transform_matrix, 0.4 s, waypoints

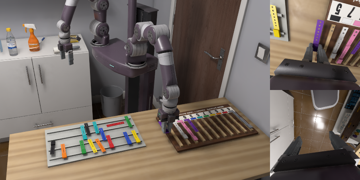R 308 -202 178, 0 0 -100, 0 100 0, 94. L 199 593 68, 1 0 -100, -93 37 -1, 19. Base. Camera 1026 1266 950, -57 -63 -53, -76 65 3
right matrix: -1.000 0.001 0.005 0.308 0.001 1.000 -0.004 -0.202 -0.005 -0.004 -1.000 0.178; gripper: 0.094
left matrix: -0.370 -0.929 0.008 0.199 -0.929 0.370 -0.001 0.593 -0.002 -0.008 -1.000 0.068; gripper: 0.019
base: 0.000 0.000 0.000

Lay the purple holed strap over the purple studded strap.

right matrix: -1.000 0.001 0.004 0.308 0.001 1.000 -0.004 -0.202 -0.004 -0.004 -1.000 0.178
left matrix: -0.370 -0.929 0.001 0.096 -0.929 0.370 0.005 0.673 -0.005 0.001 -1.000 0.067; gripper: 0.000
